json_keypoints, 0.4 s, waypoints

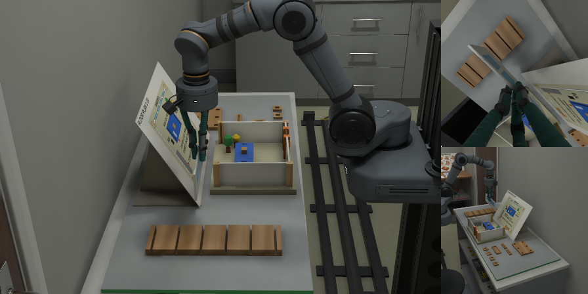R 526 103 195, 0 2 -100, 100 3 1, 10. Base. Camera 342 1436 958, 9 -87 -48, -100 -8 -4
{"arm": {"points": [525.0, 101.3, 315.3, 510.7, 102.7, 195.3, 540.4, 103.5, 195.4]}, "base": [0.0, 0.0, 0.000]}

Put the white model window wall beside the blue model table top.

{"arm": {"points": [507.9, -43.3, 315.2, 497.7, -42.6, 195.2, 517.7, -42.1, 195.2]}}
